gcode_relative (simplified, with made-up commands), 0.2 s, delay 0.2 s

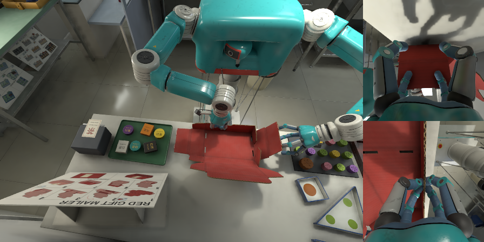R 412 -88 60, -11 5 -99, -70 71 11, 0, tips 0 -6 120, 8 0 121, 0 8 121, -8 0 120. L 481 157 79, 1 -76 -65, 74 44 -50, 78, tips 0 46 123, 45 0 124, 0 -45 123, -44 0 123. Base. Camera 815 -180 732, -52 -9 -85, -11 99 -4

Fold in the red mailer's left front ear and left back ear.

T1 G91 G1 X0.1 Y0.1 Z-1.1 A-0.3 B0.0 C-0.2 S0.0
T2 G91 G1 X-0.6 Y-13.4 Z2.4 A-1.2 B-0.1 C0.1 S78.2
